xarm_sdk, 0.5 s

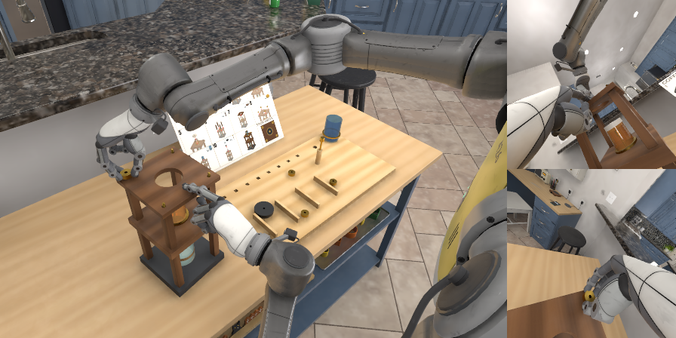R 730 127 321, 0 0 -100, 79 62 0, 14, tips 16 35 133, 26 65 135, 6 66 134, -11 43 69. L 569 91 251, 87 6 -49, -49 -4 -87, 0, tips 27 -85 102, 31 -118 131, 5 -44 70, -11 -40 63. Base. Camera 186 463 836, 42 -64 -65, -83 -56 2
right.set_servo_cartesian([730.1, 127.3, 321.4, -179.9, 0.1, 128.1])
right.set_gripper_position(117)
right.move_thumb(16.0, 34.8, 133.2)
right.move_index(26.1, 64.9, 134.9)
right.move_middle(6.0, 65.6, 134.1)
right.move_ring(-10.7, 43.3, 69.2)
left.set_servo_cartesian([569.2, 91.0, 251.2, -119.3, -0.5, -86.1])
left.set_gripper_position(0)
left.move_thumb(27.2, -85.1, 101.6)
left.move_index(31.2, -118.5, 131.1)
left.move_middle(5.4, -43.5, 70.0)
left.move_ring(-10.8, -40.3, 63.3)
base.move(0.0, 0.0, 0.0)

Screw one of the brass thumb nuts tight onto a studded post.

right.set_servo_cartesian([729.1, 128.9, 322.0, -179.8, -0.1, 69.9])
right.set_gripper_position(0)
right.move_thumb(16.7, 43.6, 131.1)
right.move_index(26.2, 61.1, 134.0)
right.move_middle(5.5, 61.0, 132.2)
right.move_ring(-10.7, 43.4, 66.9)
left.set_servo_cartesian([569.6, 92.1, 246.5, -120.2, 0.1, -86.0])
left.move_thumb(27.5, -85.2, 101.9)
left.move_index(28.4, -97.8, 135.9)
left.move_middle(5.5, -43.4, 68.8)
left.move_ring(-10.8, -40.3, 63.7)
base.move(0.0, -0.1, 0.0)
